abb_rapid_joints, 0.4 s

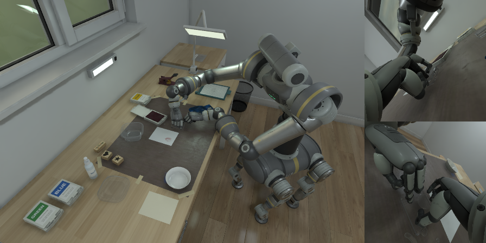R joints 67 54 -35 94 93 -77 -60, 641 -259 15, 0 0 -100, 14 99 0, 29, tips 13 11 91, 13 68 91, 6 37 62, -8 34 56, -18 33 50. L joints 77 -9 -92 87 -33 -76 85, 595 -270 16, 60 -24 -76, -72 25 -65, 0, tips 18 -37 68, 13 -51 107, 5 -36 62, -8 -33 56, -19 -32 50. Torso joints 121. Camera 987 614 874, -29 -69 -66, -92 39 0
T_ROB_R: MoveAbsJ [67.1,53.9,-34.7,94.2,92.5,-77.1,-60.3], vmax, fine, tool0;
T_ROB_R: g_MoveTo 29.2;
T_ROB_R: Set_thumb [13.0,10.6,90.7];
T_ROB_R: Set_index [13.4,68.2,91.4];
T_ROB_R: Set_middle [5.6,36.6,62.4];
T_ROB_R: Set_ring [-8.3,33.6,55.6];
T_ROB_R: Set_little [-18.2,32.7,49.7];
T_ROB_L: MoveAbsJ [76.7,-8.6,-92.1,87.0,-32.5,-75.7,85.0], vmax, fine, tool0;
T_ROB_L: g_MoveTo 0.0;
T_ROB_L: Set_thumb [17.7,-36.9,67.5];
T_ROB_L: Set_index [12.7,-50.7,107.2];
T_ROB_L: Set_middle [5.2,-36.3,62.3];
T_ROB_L: Set_ring [-8.1,-33.4,56.0];
T_ROB_L: Set_little [-18.9,-32.3,50.3];
Set_torso [121.2];

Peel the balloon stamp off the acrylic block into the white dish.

T_ROB_R: MoveAbsJ [67.5,53.6,-34.7,93.7,92.3,-77.1,-60.5], vmax, fine, tool0;
T_ROB_R: g_MoveTo 22.4;
T_ROB_R: Set_thumb [13.7,16.7,90.7];
T_ROB_R: Set_index [13.4,63.2,91.4];
T_ROB_R: Set_middle [5.6,36.6,62.5];
T_ROB_R: Set_ring [-8.4,33.5,55.7];
T_ROB_R: Set_little [-18.1,32.6,49.4];
T_ROB_L: MoveAbsJ [76.2,-8.4,-92.5,84.7,-31.1,-74.8,85.3], vmax, fine, tool0;
T_ROB_L: Set_thumb [17.5,-37.6,67.3];
T_ROB_L: Set_index [21.1,-14.3,88.9];
T_ROB_L: Set_middle [5.2,-36.3,62.2];
T_ROB_L: Set_ring [-8.1,-33.5,55.9];
Set_torso [118.9];
